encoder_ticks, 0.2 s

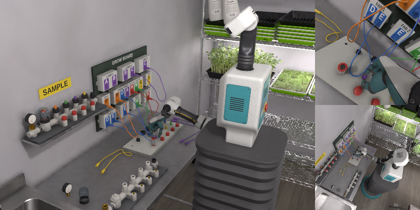R joints 13 6 94 13 -74 -1, 502 -242 37, -7 10 -99, 100 7 -7, 12, tips 15 28 124, 15 66 125, 6 44 72, -10 41 66, -21 39 59. Torso joints 457. Base. Camera -262 1279 975, 41 -82 -40, -90 -44 0
2192,2122,3120,2201,1208,2036,12,15,28,124,15,66,125,6,44,72,-10,41,66,-21,39,59,457,0,0,2048

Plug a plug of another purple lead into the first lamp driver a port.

2194,2123,3131,2201,1195,2039,12,15,27,124,15,66,125,6,44,73,-10,41,66,-21,39,59,457,0,0,2048
